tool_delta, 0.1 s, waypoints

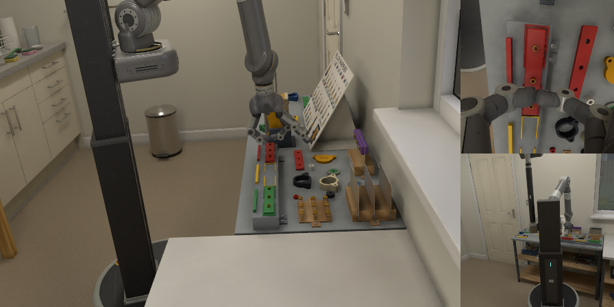R 78 603 1480, 5 100 4, 100 -5 -5, 0, tips 0 -13 154, 30 119 162, 0 7 153, -30 117 163. Base. Camera 1457, -4 39 92, 100 10 0

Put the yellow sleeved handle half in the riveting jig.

R526574407502501456513t500494503i500506495m500510507r500507494
